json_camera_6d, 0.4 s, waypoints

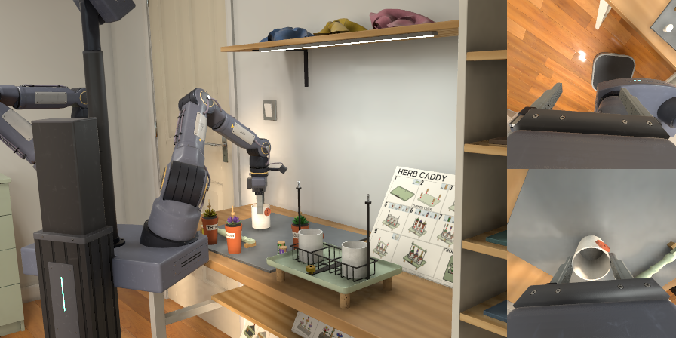R 26 143 2009, 4 99 16, -9 17 -98, 66. L -562 -14 1859, 4 99 17, 92 3 -39, 110. Base. Camera 564, -4 -99 -17
{"right": {"position": [0.026, 0.143, 2.009], "rotation": [0.995, -0.022, -0.099, -0.094, 0.168, -0.981], "gripper": 0.066}, "left": {"position": [-0.562, -0.014, 1.859], "rotation": [0.394, -0.167, 0.904, 0.918, 0.032, -0.395], "gripper": 0.110}, "base": [0.000, 0.000, 0.000]}

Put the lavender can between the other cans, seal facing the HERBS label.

{"right": {"position": [0.035, 0.067, 1.961], "rotation": [0.999, -0.031, -0.017, -0.011, 0.167, -0.986], "gripper": 0.060}, "left": {"position": [-0.562, -0.015, 1.859], "rotation": [0.394, -0.168, 0.904, 0.918, 0.033, -0.394], "gripper": 0.110}, "base": [0.000, 0.000, 0.000]}
